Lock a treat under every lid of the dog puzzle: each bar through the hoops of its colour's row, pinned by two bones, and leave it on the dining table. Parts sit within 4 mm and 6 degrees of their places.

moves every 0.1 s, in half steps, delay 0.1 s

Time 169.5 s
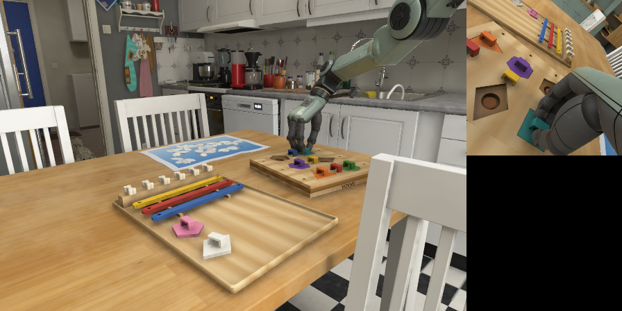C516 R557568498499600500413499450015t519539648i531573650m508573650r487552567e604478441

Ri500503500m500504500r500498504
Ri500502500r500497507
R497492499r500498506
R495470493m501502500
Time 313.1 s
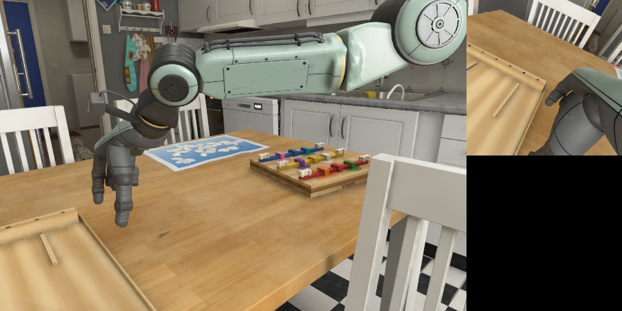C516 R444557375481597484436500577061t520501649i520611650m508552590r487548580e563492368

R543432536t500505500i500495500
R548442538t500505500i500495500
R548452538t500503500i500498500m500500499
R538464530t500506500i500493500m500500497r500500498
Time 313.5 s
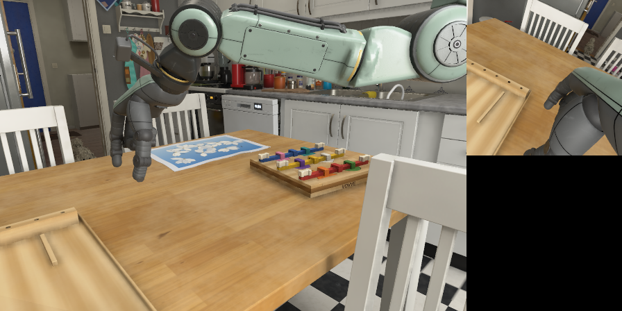C516 R454540383480597484436500577048t520510649i520602650m508552590r487548580e575499371

R526476522t500501500i500499500m499500500r500501500
R514488512m500500501r500500501
Rr500500501
hold
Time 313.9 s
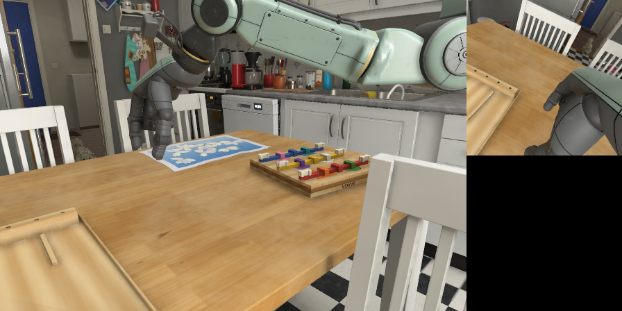C516 R459536387481597484436500577045t520512649i520600650m507552589r487549579e577500373

hold
hold
hold
hold
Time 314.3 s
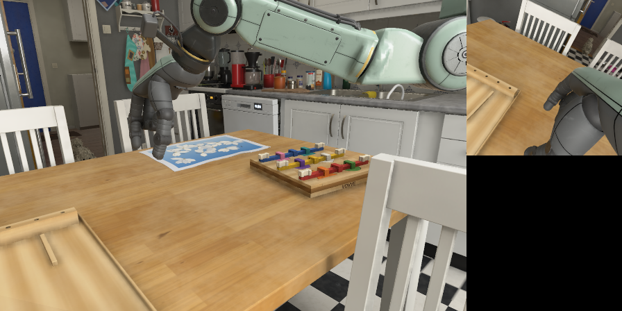C516 R459536387481597484436500577046t520512649i520600650m508552590r487548580e577500373

hold
hold
hold
hold
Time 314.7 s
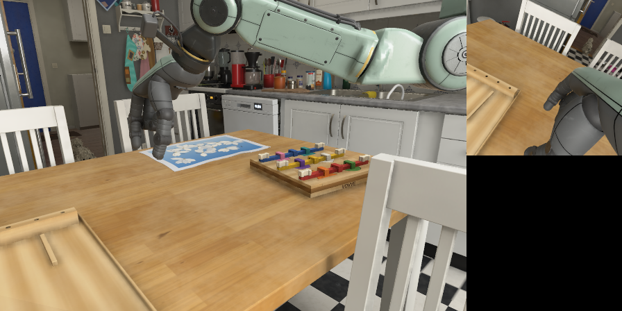C516 R459536387481597484436500577046t520512649i520600650m508552590r487548580e577500373

done
